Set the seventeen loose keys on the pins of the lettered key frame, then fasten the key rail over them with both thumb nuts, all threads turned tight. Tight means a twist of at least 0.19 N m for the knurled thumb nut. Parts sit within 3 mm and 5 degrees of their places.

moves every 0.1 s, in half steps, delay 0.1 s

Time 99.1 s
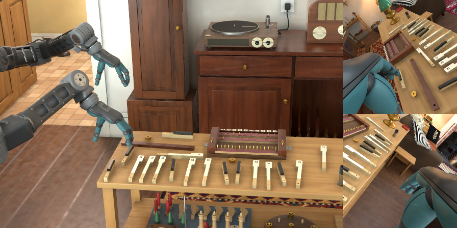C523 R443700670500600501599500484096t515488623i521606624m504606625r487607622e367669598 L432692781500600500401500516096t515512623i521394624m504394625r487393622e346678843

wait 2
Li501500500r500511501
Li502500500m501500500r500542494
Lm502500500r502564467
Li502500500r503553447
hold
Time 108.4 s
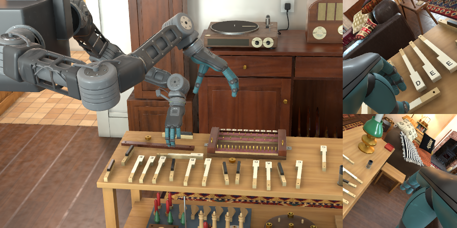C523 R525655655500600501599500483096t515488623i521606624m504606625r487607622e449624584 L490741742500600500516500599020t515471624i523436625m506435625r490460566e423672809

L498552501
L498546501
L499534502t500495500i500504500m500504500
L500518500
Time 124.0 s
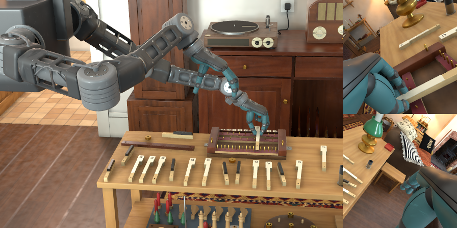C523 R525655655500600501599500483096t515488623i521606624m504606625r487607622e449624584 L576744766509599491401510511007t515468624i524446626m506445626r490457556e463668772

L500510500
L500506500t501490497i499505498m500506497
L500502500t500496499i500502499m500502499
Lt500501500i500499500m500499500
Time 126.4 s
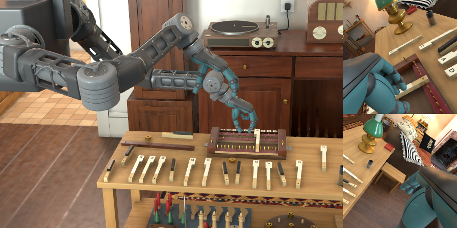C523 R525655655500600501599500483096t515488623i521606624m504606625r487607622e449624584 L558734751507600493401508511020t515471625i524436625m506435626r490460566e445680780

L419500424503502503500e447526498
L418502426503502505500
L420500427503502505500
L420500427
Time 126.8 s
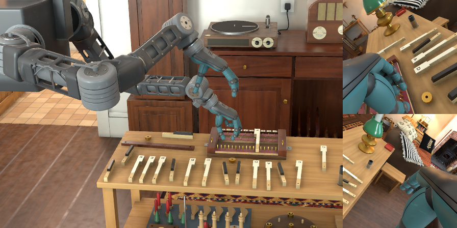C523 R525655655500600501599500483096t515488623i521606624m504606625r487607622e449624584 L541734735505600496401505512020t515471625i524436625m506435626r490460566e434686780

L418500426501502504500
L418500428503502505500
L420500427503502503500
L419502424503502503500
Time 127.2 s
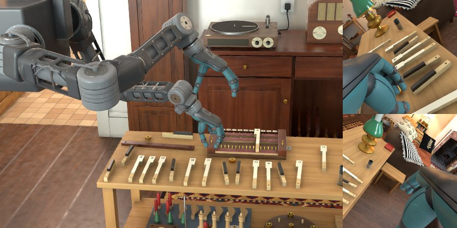C523 R525655655500600501599500483096t515488623i521606624m504606625r487607622e449624584 L524734720502600498401503513020t515471625i524436625m506435626r490460566e424691776

L420506427503502503500
L426520435503500503500
L438538444501500502500
L460544464
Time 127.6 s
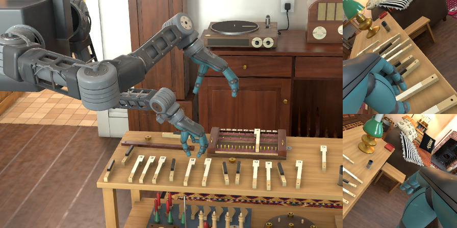C523 R525655655500600501599500483096t515488623i521606624m504606625r487607622e449624584 L508737706501600500401501514020t515471625i524436625m506435626r490460566e415694770

L482540483
L497524497
hold
hold
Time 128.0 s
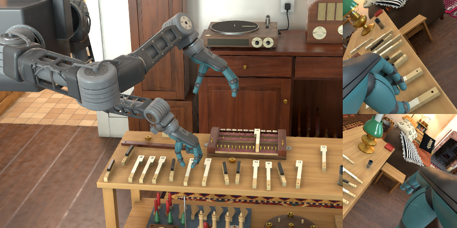C523 R525655655500600501599500483096t515488623i521606624m504606625r487607622e449624584 L504743703500600500401500514020t515471625i524436625m506435626r490460566e411695767

L500500500
L500502500
L496518501
L494534500e498500506
L494542500
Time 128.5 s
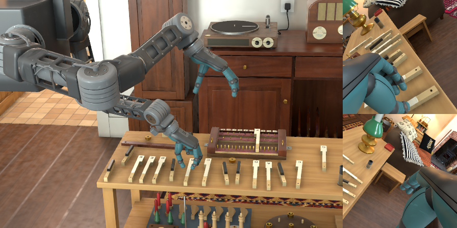C523 R525655655500600501599500483096t515488623i521606624m504606625r487607622e449624584 L504746703500600500401500514020t515471625i524436625m506435626r490460566e411695767

L498540501t500494500i500505500m500506500
L500528500500502500500
L501514498t500494500i500506500m500506500
Lt500494500i500506500m500506500
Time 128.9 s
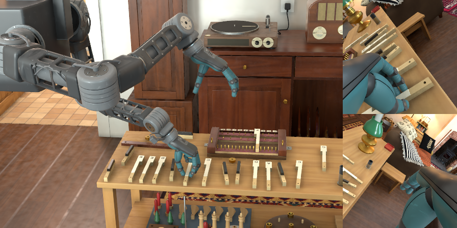C523 R525655655500600501599500483096t515488623i521606624m504606625r487607622e449624584 L503753703500600500401500515011t515466625i524440626m506440626r490460566e411695767

L500500500t500499500i500506500m500506500
Lt500494498i499502499m500503498
Lt501488496i498504498m499504497r500500498
Lt502481493i498505497m499505496r500500497
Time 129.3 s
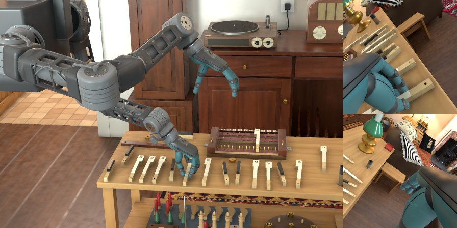C523 R525655655500600501599500483096t515488623i521606624m504606625r487607622e449624584 L503753703500600500401500515009t515467625i524443626m507443626r490460566e411695767

Lt502484494
L500498500t502484495i499508498m500508497r500500497
L500480500t501486495i499509497r500500497
L500458500
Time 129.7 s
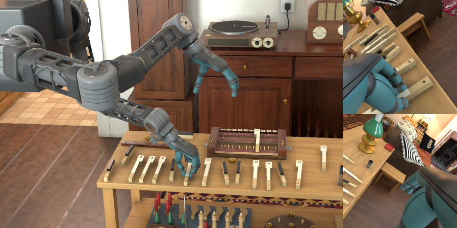C523 R525655655500600501599500483096t515488623i521606624m504606625r487607622e449624584 L503752703500600500401500515007t515464624i524442626m506442626r490460562e411695767

L511434511t501485495m499508496r500500497
L524418525
L545428547i498507497r500499497
L561452564501500498500
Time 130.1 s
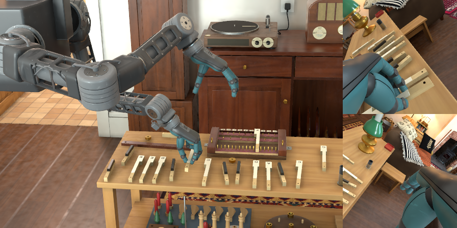C523 R525655655500600501599500483096t515488623i521606624m504606625r487607622e449624584 L506738706500600500401500515007t515465624i524443625m506442626r490460559e412695769

L574478578
L578492581499502498500r500499498
L581500584
L581500584499500498500
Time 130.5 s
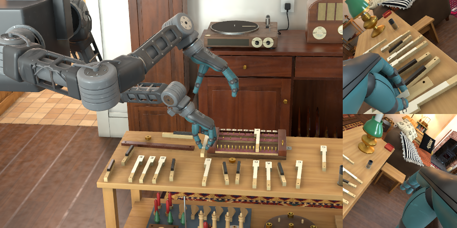C523 R525655655500600501599500483096t515488623i521606624m504606625r487607622e449624584 L522734722502600499401502516007t515465624i524442625m506442626r490458557e420692776

L579500583501500496500r500499499
L578500581
L579500583499502498500
L578500581
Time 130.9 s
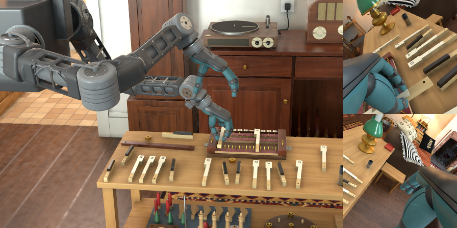C523 R525655655500600501599500483096t515488623i521606624m504606625r487607622e449624584 L538734739503600499401503516007t515465624i524442625m506442626r490457555e430687782

L568504572499500498500
L553508556
L532520534501500498500
L514528516
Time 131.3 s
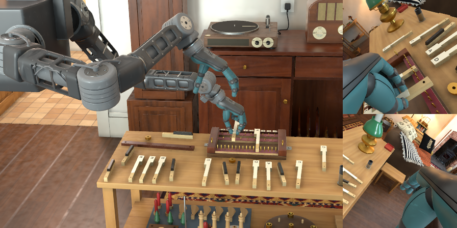C523 R525655655500600501599500483096t515488623i521606624m504606625r487607622e449624584 L551735752504600498402504517007t515465624i524442625m506442626r490457555e439682785

L501524502
hold
hold
hold
L502504501504498501500
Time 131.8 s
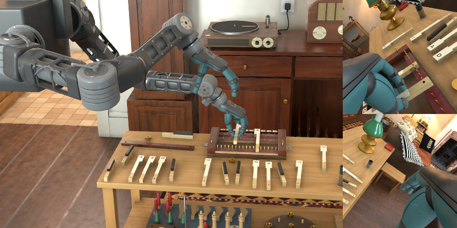C523 R525655655500600501599500483096t515488623i521606624m504606625r487607622e449624584 L552739753505600498402505517007t515465624i524442625m506442626r490457555e440682784

L504506501508498502500
L504506501
L502506501
L500506500
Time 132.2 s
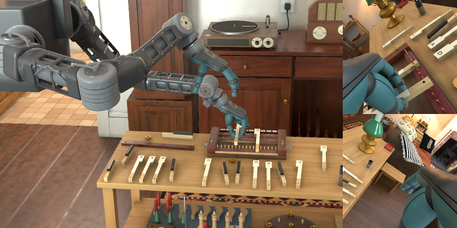C523 R525655655500600501599500483096t515488623i521606624m504606625r487607622e449624584 L553740754504600501401503516007t515465624i524442625m506442626r490457555e441682783

L501504498
L502506499
L502508501
L500510500
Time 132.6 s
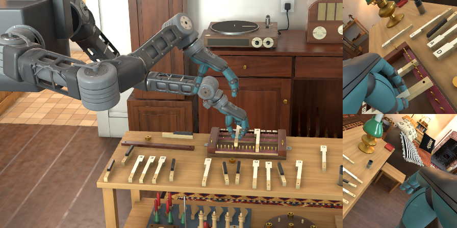C523 R525655655500600501599500483096t515488623i521606624m504606625r487607622e449624584 L553741754504600502401503516007t515465624i524442625m506442626r490457555e441682782

L498510499
hold
L500502500
hold
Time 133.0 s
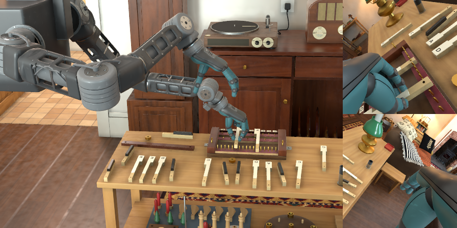C523 R525655655500600501599500483096t515488623i521606624m504606625r487607622e449624584 L553743753504600502401503516007t515465624i524442625m506442626r490457555e441682782

hold
L500504500
L500508500
L500512500502498501500
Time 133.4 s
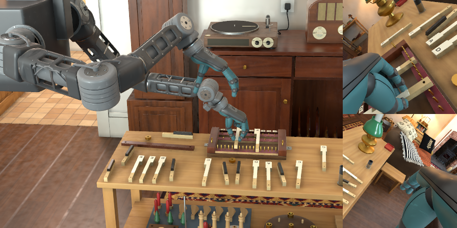C523 R525655655500600501599500483096t515488623i521606624m504606625r487607622e449624584 L553744753504600502401503516007t515465624i524442625m506442626r490457555e441682782

L500512500
L500510500
L500506500t501489496i499505498m500506497
Lt500496499i500502499m500502499
